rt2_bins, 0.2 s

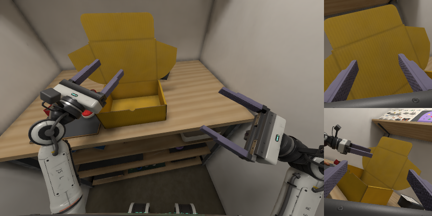R 365 -150 1038, 47 85 24, 79 -53 32, 128. L 530 203 1076, 92 -35 19, -29 -92 -26, 86. Base. Camera 150 1 1265, 69 1 -72, 1 -100 0

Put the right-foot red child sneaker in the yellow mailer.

0 128 128 128 128 128 128 0 128 128 128 128 128 128 84 128 128 144
